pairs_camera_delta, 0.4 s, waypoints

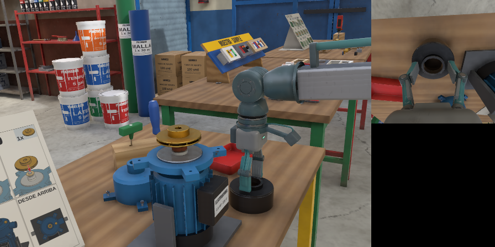R 155 132 822, 5 95 31, -51 29 -81, 66. Base. Camera 451, -5 -95 -31

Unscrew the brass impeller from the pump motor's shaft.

position x=-1 y=-17 z=-6 rotation rx=+0.0 ry=+0.5 rz=+0.2 grip=+1 | base forward=+0 left=+0 turn_left=+0.0
